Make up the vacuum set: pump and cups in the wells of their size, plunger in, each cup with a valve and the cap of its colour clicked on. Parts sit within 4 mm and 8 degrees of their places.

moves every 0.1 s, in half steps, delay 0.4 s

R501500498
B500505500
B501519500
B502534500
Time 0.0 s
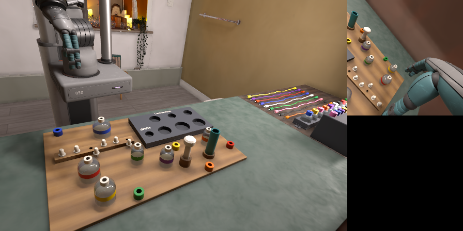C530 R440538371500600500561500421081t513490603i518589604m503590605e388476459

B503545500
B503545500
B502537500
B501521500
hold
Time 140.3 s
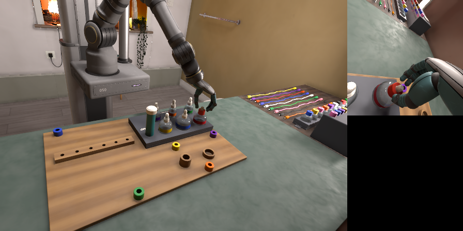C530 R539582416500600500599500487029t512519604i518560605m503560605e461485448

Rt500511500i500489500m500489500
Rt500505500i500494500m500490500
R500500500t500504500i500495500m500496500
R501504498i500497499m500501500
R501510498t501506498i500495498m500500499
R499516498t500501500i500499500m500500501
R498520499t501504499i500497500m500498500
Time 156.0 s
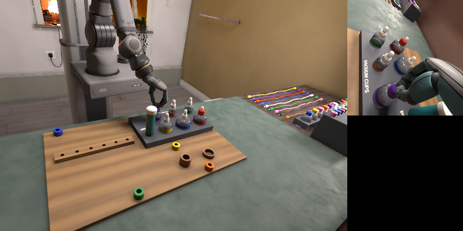C530 R496582411502600499596498474006t511528604i517546605m503547603e438475453

Rt500499500i500501500m500501500
R501500498t500499500i500502500m500502500
R501476498t500498500i500503500m500503500
R493452494500502500500t500498499i500504500m500503500
R466442472500510500500t500494500i500509501m500507501
R433452449502518501500t501489500i500514501m500513502
R401476429502526501500t501491501
R382500420501528502500t501494500i500508500m500508501
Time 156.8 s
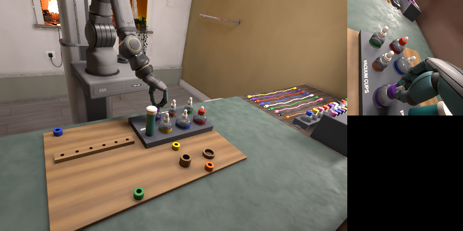C530 R496582411502600499596498473009t511526604i517548605m503548603e438475453

R374520422501530502500m500504500
R369530424499532502500
R365536430499532502500
R364540436499532502500
R362544441499532502500
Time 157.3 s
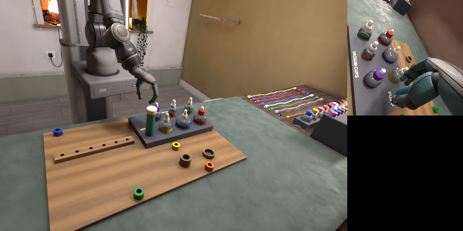C530 R483575402502600500593498462033t512516605i517562606m503561605e431473458

R361546447499532502500
R359548455499532502500
R358550459499532502500
R358554467501530502500
R363554472501528502500
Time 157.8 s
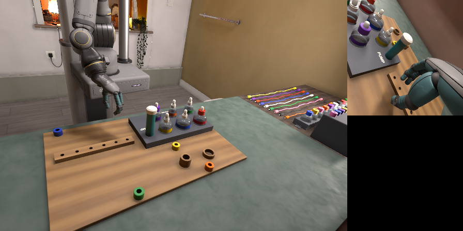C530 R457581388501600500582499443035t512516604i517563605m503563605e431474450

R383552480499524502500
R408546486499520502500
R444534492
R470518496
hold
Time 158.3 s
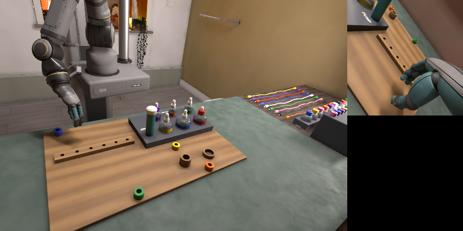C530 R430591380500600500569500428035t512516604i517563605m503563605e430480436

hold
hold
hold
R502510501
R502518501
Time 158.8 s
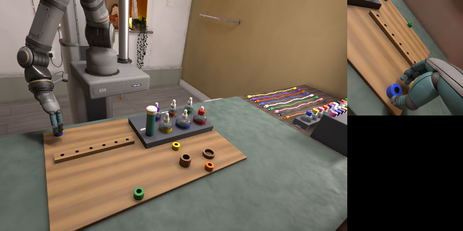C530 R418598379500600500562500422035t512516604i517563605m503563605e427485428

R502524501
R500522500
hold
R500508500
hold
hold
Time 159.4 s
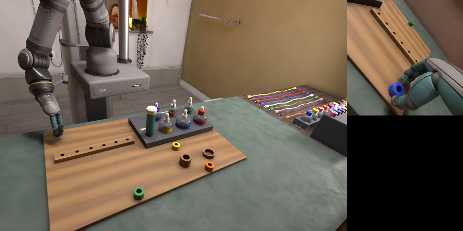C530 R418600379500600500562500422035t512516604i517563605m503563605e427486426

hold
Rt500503500i500497500m500498500
Rt500508500i500491500m500492500
Rt500512500i500488500m500488500
Rt500504500i500496500m500496500
Rt501505499i500497499
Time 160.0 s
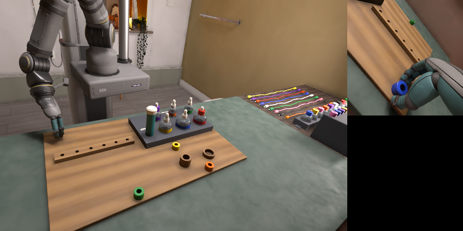C530 R418602379500600500562500422035t512516604i517563605m503563605e427487425

Rt502513496i500493497m500500498
R501496498t503520494i500488496m500496498
R504476499t502518494
R514450502500498500500t502518494i499486495m500494498
R539428510500492500500m501493498
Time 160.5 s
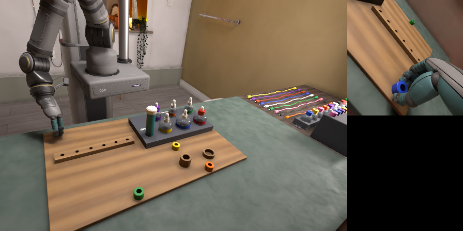C530 R418602379500600500562500422022t512522604i518556606m503557605e427487425

R568414518500486500500
R593414522501482498500i499486496
R611420527501478498500
R620430529501476498500
R626438531500474500500
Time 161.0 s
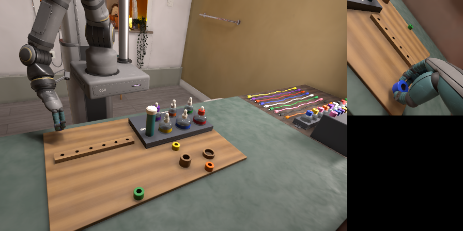C530 R421594380500600500564500423019t512524604i518555605m503556604e428483430

R628444531500474500500
R632448532500474500500
R634452533500474500500
R634456533500474500500
R636460533501472498500
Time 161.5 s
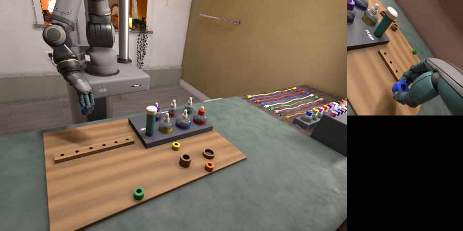C530 R443580385500600500575500434019t512524604i518555605m504556605e429474450

R638464534501472498500
R638468534501472498500
R638474534501472498500
R640478534501472498500
R640484534501472498500
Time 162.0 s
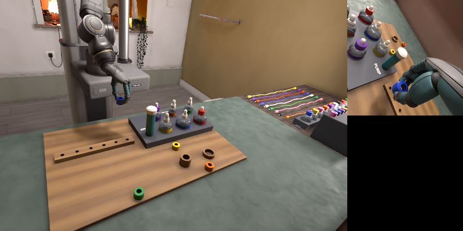C530 R469571391499600500585500448019t512524604i518555605m504556605e428473459

R642494535501472498500
R640504534500472500500
R634524533500474500500
R622540532501476498500
R591556524501482498500
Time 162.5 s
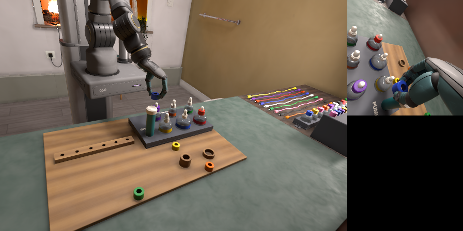C530 R496566398500600500594500465019t512524604i518555605m504556605e433473457

R556560515
R528546505
R510526501
Rt504519494m500495499
hold
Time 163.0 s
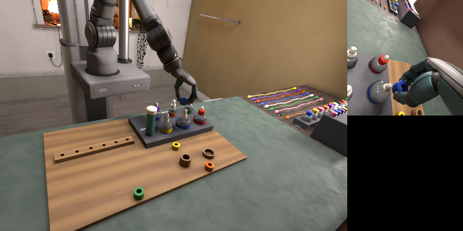C530 R520572404500600500598500481019t512524604i518555605m504556605e446477449

hold
hold
R498502499
R498506499
R498510499
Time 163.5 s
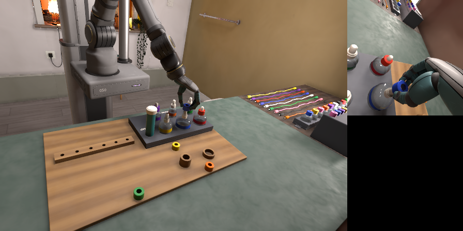C530 R522577405500600500598500482019t513524604i518555605m504556605e449480445

R498514499
R500516500
R500516500t501518494
R500514500
R498514499
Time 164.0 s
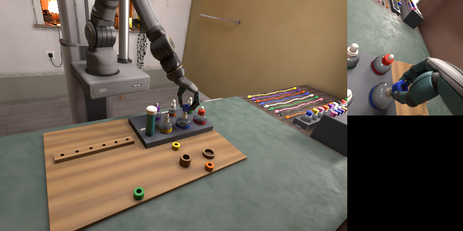C530 R522578405500600500598500482019t513524604i517555605m504556605e450480445

R498514499
R498516499
R500516500
R501516498
R501516498
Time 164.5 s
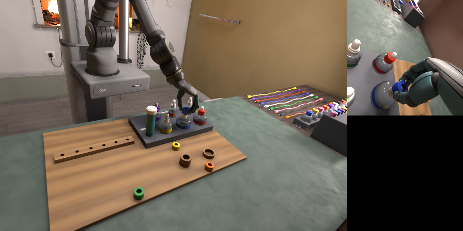C530 R522581405500600500598500482019t512524604i517555605m504556605e450481443

R501516498
R498514499
R498510499
Re506502502
hold
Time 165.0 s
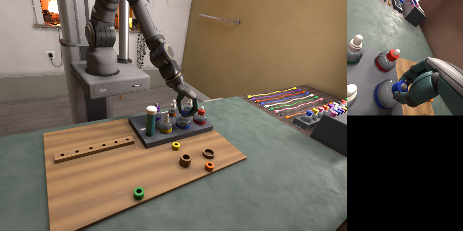C530 R522584405500600500598500482019t512524604i517555605m504556605e451482441

hold
hold
hold
Rt502514496i500490497m500496498
R500502500500498500500t501505499i500496499m500498499
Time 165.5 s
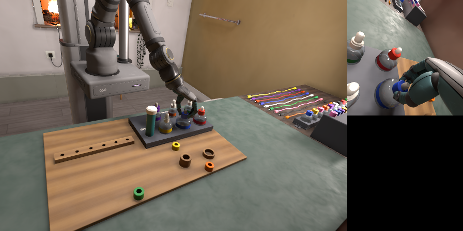C530 R522586405500600500598500482019t512524604i517555605m504556605e452483440

Rt500499500i500501500m500501500
R500502500502496501500t500499500
Rt500498500i500502500m500502500
R501498498t500498500i500502500m500503500
R499482496500498500500t500497500i500503500m500504500
R499468496m500502500
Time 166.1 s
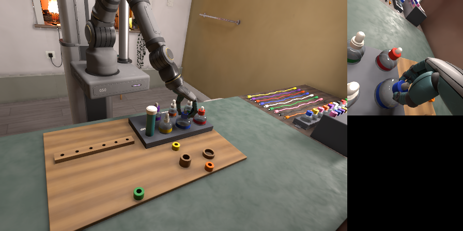C530 R522586405500600500598500482022t512522604i518557605m503557605e452483440

R499468498
R501478498500498500500
hold
R501496498
hold
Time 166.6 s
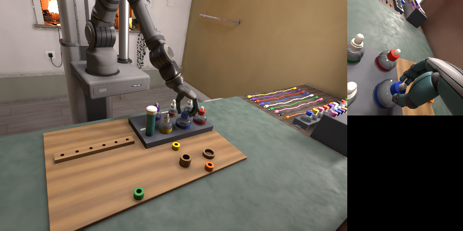C530 R522583405500600500599500484028t512519604i518560606m503561605e452483441

hold
R500498500t501506500i500494500m500495500
R500496500t501511500i500488500m500489500
Rt501509500i500491500m500491500
Rt500504499i500497499m500499499
R499500498t499500500i500497500m500498500
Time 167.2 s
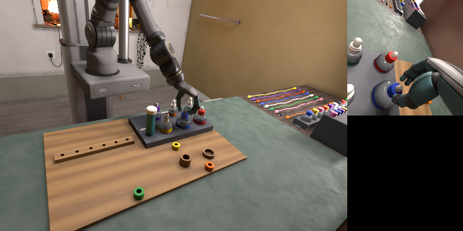C530 R522582405500600500599500485029t512519604i518560606m503560605e451482442

R499504498t500499500i500499500m500499500
R499510498t500503499i500496499m500497500
R498516499t500501500i500498499
R500518500m500499500
R498522499t500504499i500497499
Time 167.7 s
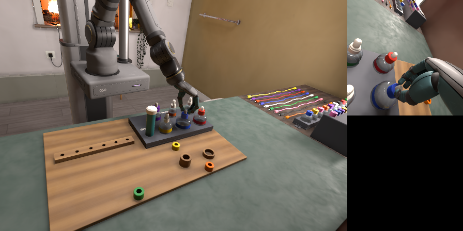C530 R522581405500600500599500485012t513527604i518551606m503553605e451482443

R498526499t501508498i500495499m500499500
R498530499t501510497i499494499m500498500
R498532499
R496530499
R496516499
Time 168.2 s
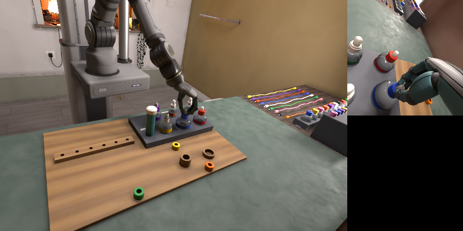C530 R522583405501600500599499485009t513527604i518547604m503550604e451482441

R496502499
R496498499
hold
Rt502511497i500494498m500498499
R499500498
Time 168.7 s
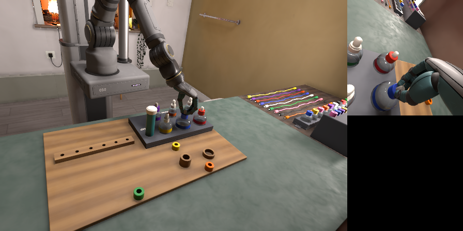C530 R522583405502600500599499485008t512527604i517546605m503548604e451482441

Ri500493497
Ri500492497
Rt501507498i500494498m500499500
Rt500502499i500498499m500499500
R498500499500502500500t500499500i499501500m500501500
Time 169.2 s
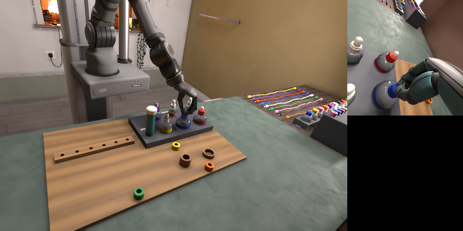C530 R522582405500600500599500485005t512530604i518547605m503548604e451482442

Rt500499500i499502500m500502500
R501496498t500498500i499503500m500503500
R501478498500502500500t500498500i500503500m500503500
R502460492t501494500i500508500m500506500
R513460464500508500500t501489500i500513500m500512500
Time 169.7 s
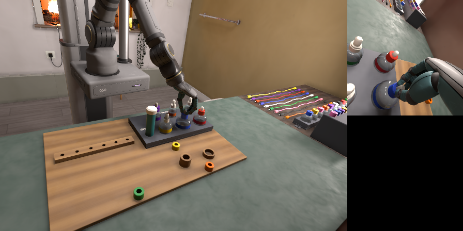C530 R522582405500600500599500484007t512528604i518547605m503548604e451482442

R528478431500514500500i500512500m500512501
R542504403500520500500
R547524390500522500500i500504500
R549536385500524500500t500498500
R549544385498524499500
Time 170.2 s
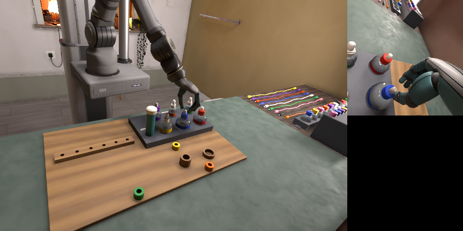C530 R523578402500600500598500482024t512521604i517557605m503557604e451481444

R549552385498524499500
R548556386498522499500
R547560392498522499500
R543560400498520499500
R536556418498516499500
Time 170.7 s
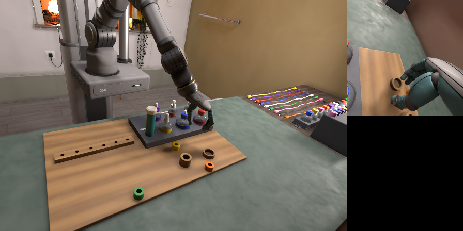C530 R532583381500600501595500467035t512516604i517563605m503563605e461491435

R526550439499512498500
R516534463
hold
hold
hold
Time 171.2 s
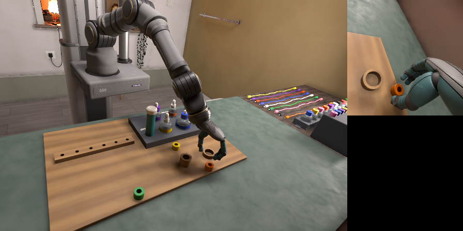C530 R541594362499600500589501455035t512515604i517563605m503563605e472510426

hold
hold
R498510499
R498518499
R499524498
R499522498
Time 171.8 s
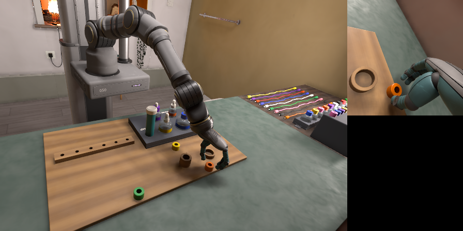C530 R542597358500600500588500453035t512515604i517563605m503563605e473517424

R498516499
hold
hold
hold
hold
